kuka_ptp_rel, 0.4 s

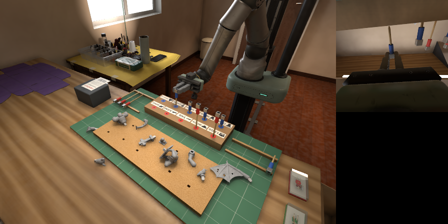R joints 5 42 -24 133 -17 -93 18, 579 -178 121, 99 -7 9, 7 100 0, 13. Torso joints 449. Base. Camera 1122 138 491, -66 -44 -61, -56 83 0

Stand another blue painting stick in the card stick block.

PTP_REL {A1 0.38, A2 1.52, A3 0.45, A4 -0.49, A5 0.39, A6 -1.00, A7 -0.16}
GRIP(0.5)
